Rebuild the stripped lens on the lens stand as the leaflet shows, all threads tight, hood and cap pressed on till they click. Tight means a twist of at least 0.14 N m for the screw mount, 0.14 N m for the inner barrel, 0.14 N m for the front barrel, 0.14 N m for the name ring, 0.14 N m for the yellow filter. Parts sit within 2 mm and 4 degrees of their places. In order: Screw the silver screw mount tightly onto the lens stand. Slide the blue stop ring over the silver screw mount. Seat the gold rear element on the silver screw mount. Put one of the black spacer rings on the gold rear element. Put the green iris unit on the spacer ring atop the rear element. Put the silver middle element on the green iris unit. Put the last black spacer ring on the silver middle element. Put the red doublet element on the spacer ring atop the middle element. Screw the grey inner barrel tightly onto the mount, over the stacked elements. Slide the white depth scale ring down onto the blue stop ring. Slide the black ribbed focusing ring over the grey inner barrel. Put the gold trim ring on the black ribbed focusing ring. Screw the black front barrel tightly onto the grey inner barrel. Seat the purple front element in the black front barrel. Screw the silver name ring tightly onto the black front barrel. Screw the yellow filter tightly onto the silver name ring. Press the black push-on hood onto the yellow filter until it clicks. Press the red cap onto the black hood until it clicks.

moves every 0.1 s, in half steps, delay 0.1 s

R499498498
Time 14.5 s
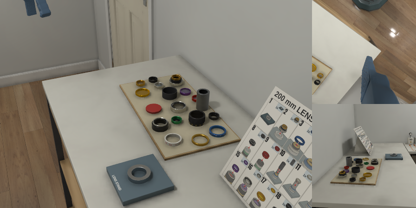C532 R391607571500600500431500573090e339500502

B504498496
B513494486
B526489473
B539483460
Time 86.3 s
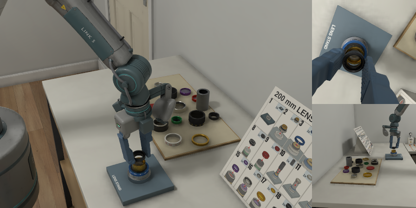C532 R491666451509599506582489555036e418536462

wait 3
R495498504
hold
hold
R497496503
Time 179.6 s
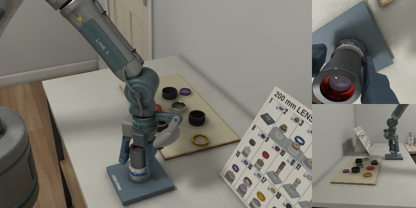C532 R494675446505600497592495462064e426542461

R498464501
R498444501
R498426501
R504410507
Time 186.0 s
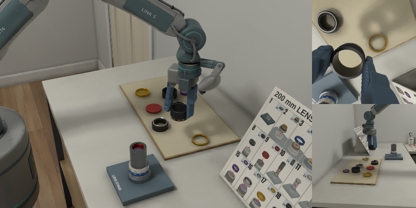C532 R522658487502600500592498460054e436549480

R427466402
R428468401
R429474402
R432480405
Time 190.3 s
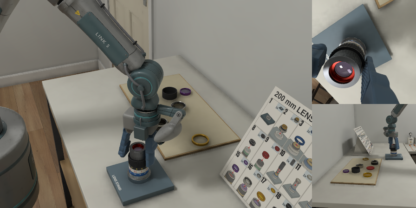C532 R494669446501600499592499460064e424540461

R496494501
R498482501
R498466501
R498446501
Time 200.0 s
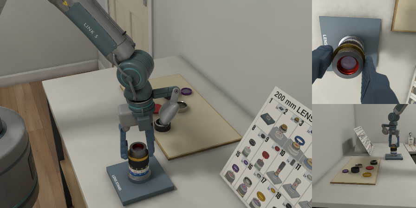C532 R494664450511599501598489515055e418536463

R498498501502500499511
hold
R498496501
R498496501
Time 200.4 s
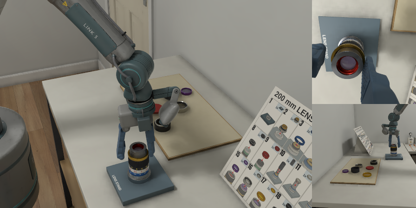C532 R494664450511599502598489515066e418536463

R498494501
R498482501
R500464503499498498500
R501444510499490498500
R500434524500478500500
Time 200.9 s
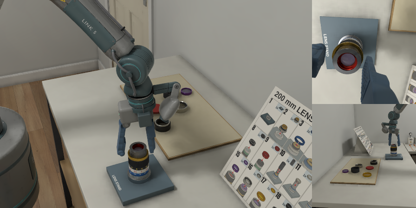C532 R495659450512599502598488516066e416534463

R504444560500464503500
R508464596500452503500
R513492623500442503500
R514510630500436503500
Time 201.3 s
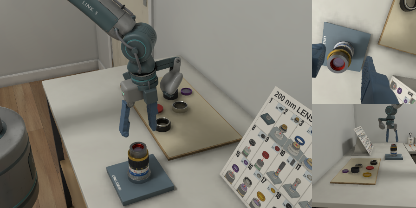C532 R496650464509599504590490542066e412532468

R513526631500432503500
R511532630500432500500
R509542627500432500500
R511548623500432500500
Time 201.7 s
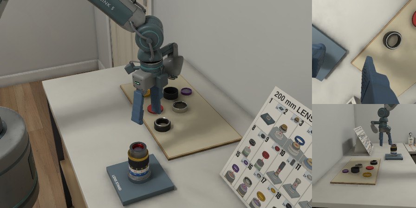C532 R499655490505600506562492578066e418535478

R511556614500430503500
R510560604500432503500
R508562586500438500500
R504558566502444499500
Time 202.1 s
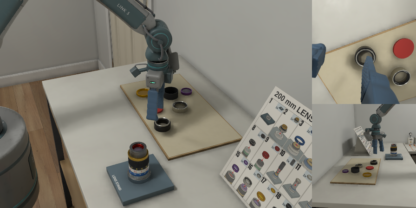C532 R501667512500600505519495598066e427542489

R501550538502456499500
R500538518502468499500
R500522506
R498508501500494500500
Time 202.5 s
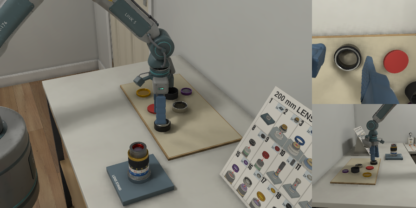C532 R502677519499600505490495599066e433549495

hold
hold
hold
R500498500
R503500500
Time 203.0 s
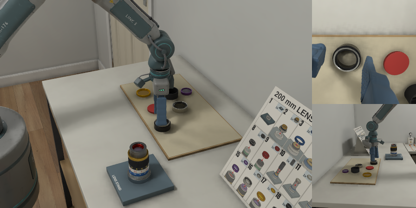C532 R502677519499600505490495599066e434550495

R507502499
R508504501
R506506500
R501508502
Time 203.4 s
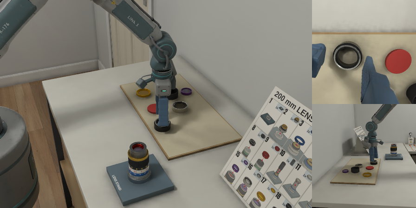C532 R503678520499600505490495599066e435551495

R499510498
R497508500
R497508500
R498508501
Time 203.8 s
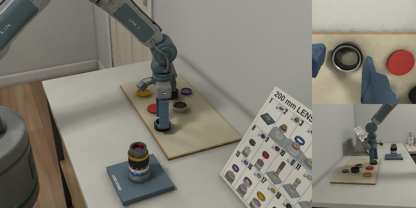C532 R503680520499600505490495599066e436552496

R497510500
R499510498
R497510500
R498510501
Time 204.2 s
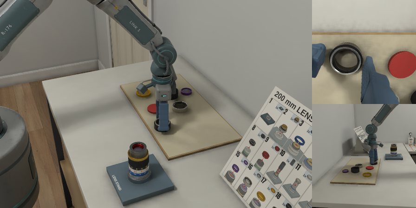C532 R504683519499600505490495599066e437553496

R498508501
R499508498
R499504498
hold
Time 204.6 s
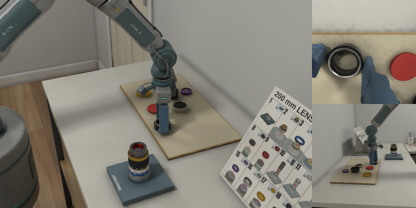C532 R504685520499600505490495599066e438555496

hold
R497498500500500497477
hold
R497498500500500500500
hold
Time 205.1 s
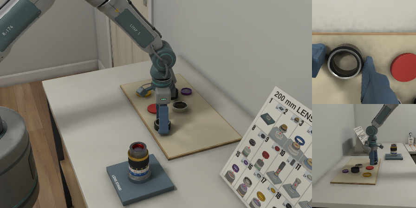C532 R503685519500600505490495599066e438554496

hold
hold
hold
hold
R497480500500486500500
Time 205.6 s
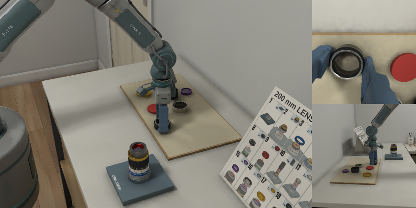C532 R503685519499600505490495599056e438555496

R496462495500468500500
R493444480502446499500
R486436459500430500500
R481430432500416500500
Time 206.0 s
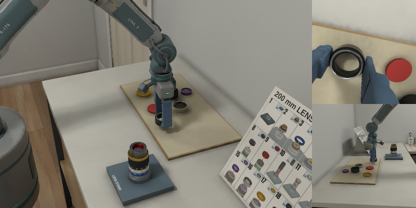C532 R503678517499600505464495593056e436551495

R474430409498406501500
R469434390501402502500
R465438382500400503500
R463444377498400501500
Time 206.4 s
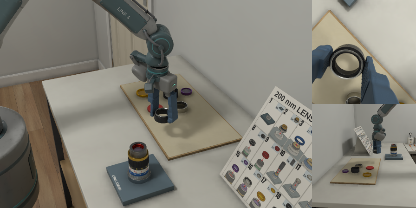C532 R498665498496600504415495552056e428542485

R464450375497400500500
R463456371497400500500
R463462371498400501500
R464468372498398501500
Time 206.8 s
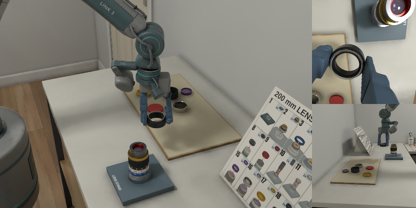C532 R491655473495600500401495485056e419535475

R468476380498400501500
R471484396499408498500
R475494413499420498500
R481506438497436500500
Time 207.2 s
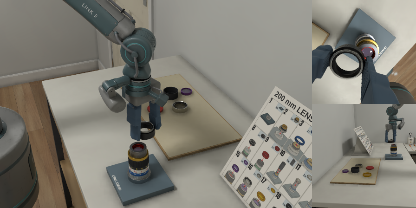C532 R486651450496600498432496427056e413532466

R487514461497454500500
R494512481497474500500
R498504494
hold
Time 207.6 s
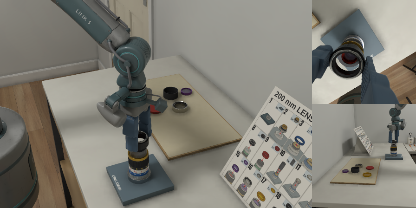C532 R484654442497600495455494411056e412532463

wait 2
R497498500
R496504501
R496508501
R497510503
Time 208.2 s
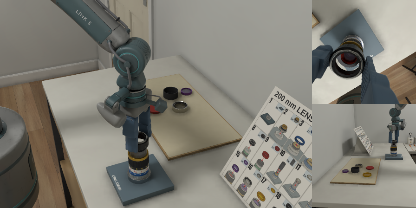C532 R484654442497600495454494411056e412532463

R498508501
R498510501
R497510500
R496510501
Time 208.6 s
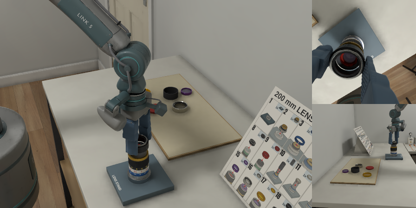C532 R484657442497600495454494411056e414533463

R497508500
R498508501
R498508501
R498508501
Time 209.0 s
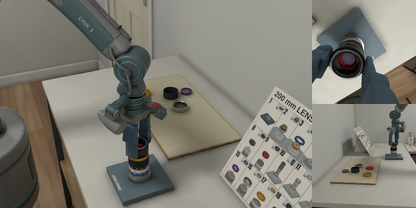C532 R484659442497600495454494411056e415534462

R497506500
R498496501
R498496501
hold
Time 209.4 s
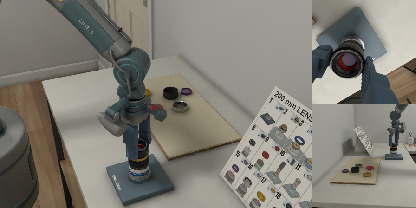C532 R484661442497600495454495411056e416534462

hold
hold
R496496501500504500500
R493496504500524500500
R488496508500548500500
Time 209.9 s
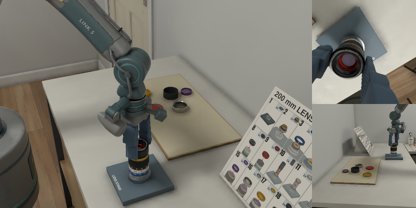C532 R484661443497600496453495412056e415534462

R482496513498580501500
R480496520498602501500
R482496526498616501500
R488496529500618503500
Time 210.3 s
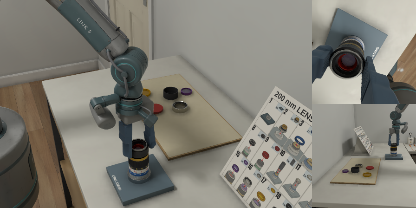C532 R481661445496600497412495453056e414533463

R494496529501618502500
R499496530501618502500
R503496529501618502500
R509496526501618502500
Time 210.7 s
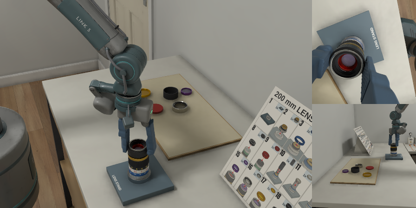C532 R480661451495600502406495533056e414533464

R515496524501618502500
R520496520501620502500
R523496515501620502500
R525496508502618499500
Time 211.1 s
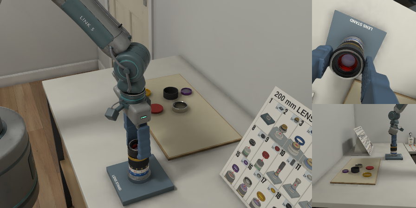C532 R484661455498600504460495592056e415533465

R525496502502618499500
R526496496502618499500
R523498490500618500500
R522498486499618498500
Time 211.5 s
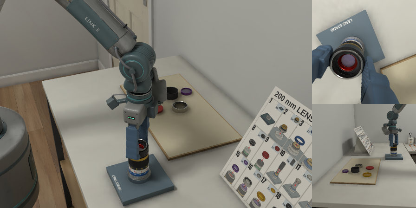C532 R490661455501600505540495591056e417535465

R518498482499618498500
R513496475499620498500
R509496474499620498500
R502498472497618500500
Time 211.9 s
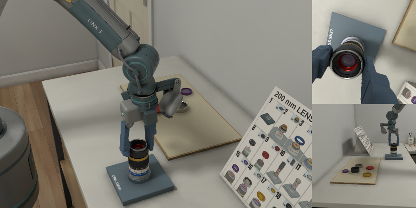C532 R494661451505600502595495532056e418536464

R497496471497618500500
R489496472497618500500
R483496475497618500500
R479498479498618501500
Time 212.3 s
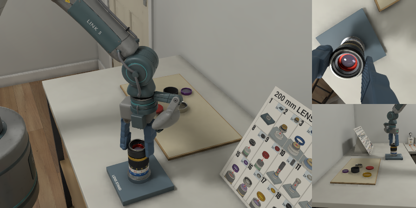C532 R494661446505600498588494452056e418536463

R474498482498618501500
R473496487498614501500
R475496492498594501500
R480494498498570501500
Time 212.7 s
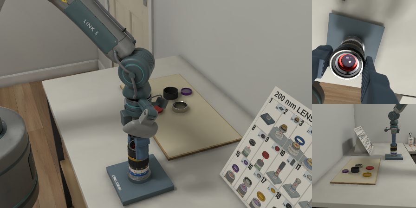C532 R489661442502600495527494404056e417535462

R487494500498538501500
hold
hold
R497494500500500500500
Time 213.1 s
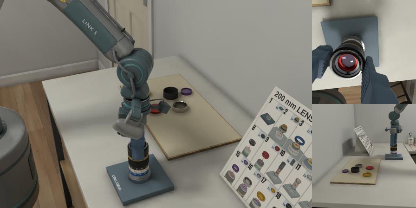C532 R488661442500600494503494400056e417535462

hold
hold
R498496501
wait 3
R497496500500500500510
R498496501500500500508
R497494503
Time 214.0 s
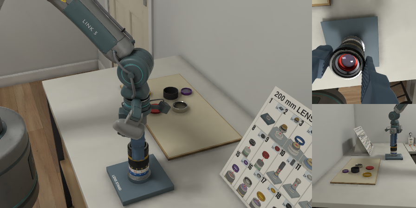C532 R488661442500600494503494400059e417535462

hold
R498496501500498500500
R500500500500490500500
R504500499500476500500
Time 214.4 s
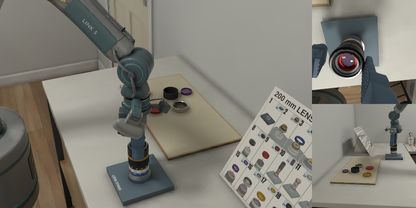C532 R488660442500600494504494400064e417535462

R511500501500450500500
R517498504502424499500
R520498511502402499500
R521496519502388499500
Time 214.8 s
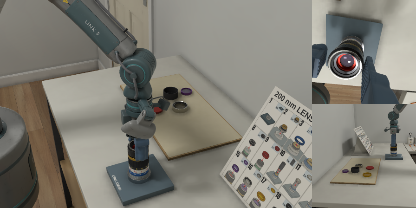C532 R490661442501600495535495406064e418536462

R519496526500382497500
R515496527500382497500
R508498530502382499500
R503498531500382500500
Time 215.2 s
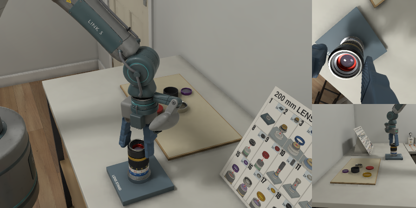C532 R494661446505600497591495459064e419536463

R496498532502382499500
R489496530502382499500
R482496528502382499500
R478496527502382499500
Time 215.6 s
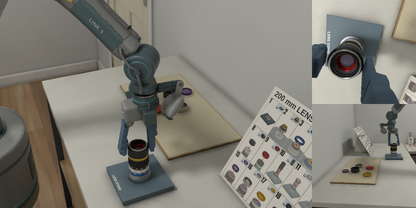C532 R494661452505600502592495539064e419536464

R473498521502382499500
R471498515500382500500
R467498507500380500500
R466496503501380502500
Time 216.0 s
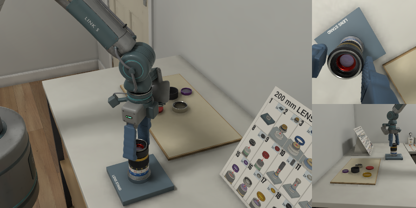C532 R489661456503600505533495594064e417534465

R465496496501382502500
R468498490500382500500
R471498485502382499500
R476498481500388500500
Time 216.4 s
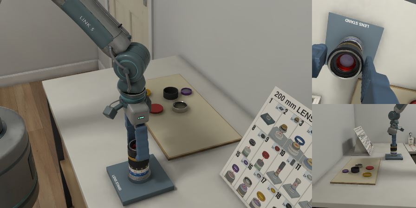C532 R483661456498600505453495588064e415533465

R480498480500400500500
R488498484500422500496
R495496488500450500500
R499496493498472501479
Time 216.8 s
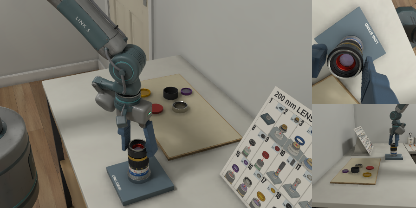C532 R480661452496600503407495538064e413533464

hold
R497498500
hold
hold
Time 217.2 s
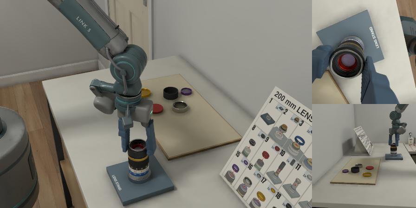C532 R480661451495600501404495526056e414533464

hold
R500498506500524500500
R503498513500552500500
R508498519500586500500
R514498522500610500500
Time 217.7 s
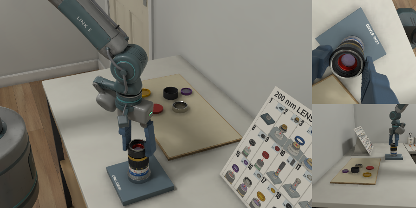C532 R481661452495600502412495547056e414533464

R521498521500624500500
R524498516500626500500
R526498509502624499500
R527498503500624497500
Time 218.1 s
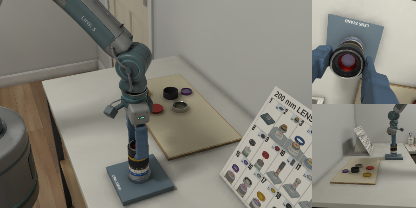C532 R485661456498600505477495597056e415534465

R529498497499626498500
R526498491499626498500
R523498483499626498500
R519498479499624498500
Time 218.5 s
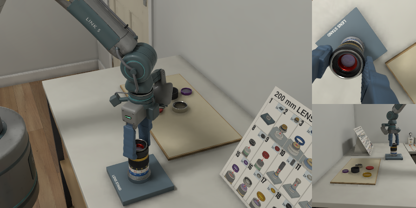C532 R491661455503600504560495580056e417535465

R512498474497626500500
R506498471497626500500
R501498470497626500500
R494498471498624501500
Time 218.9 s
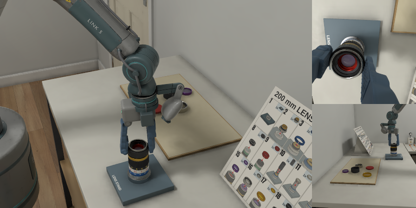C532 R494661449506600501600494505056e418536464

R487498472498624501500
R481498474498626501500
R475498480498626501500
R471498485500622503500
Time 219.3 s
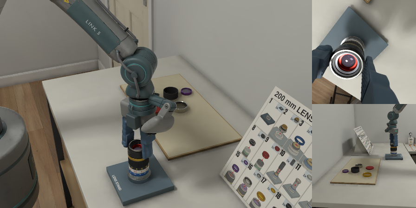C532 R492661444504600496568494427056e418536462

R475498492500600503500
R479498497500574503500
R487498500500542503500
hold
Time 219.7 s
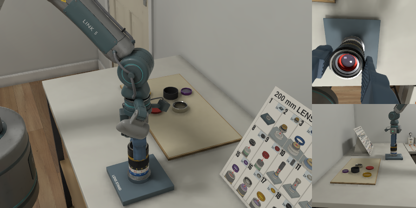C532 R488661442501600494511494401056e417535462

R497498503500502500500
R498498501
hold
R498498501500500500510
